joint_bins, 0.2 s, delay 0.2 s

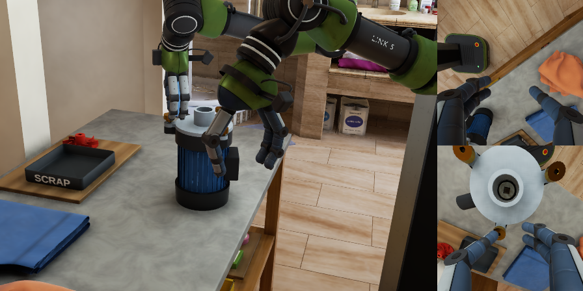R joints 7 5 100 -42 -106 -95, 474 -341 233, 0 0 -100, 24 97 0, 39, tips 0 -28 146, 12 28 147, -12 28 147. L joints -23 11 101 -14 -75 -159, 557 47 279, -1 0 -100, 100 -2 -1, 63, tips 0 41 145, 12 -40 147, -12 -40 147. Torso joints 830. Base. Camera 961 603 588, -50 -78 -38, -85 53 4

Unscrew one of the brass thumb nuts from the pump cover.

128 128 127 128 129 129 79 128 128 128 128 128 128 128 128 128 128 128 128 128 128 128 129 128 128 128 128 128 128 128 128 128 128 128 128 128
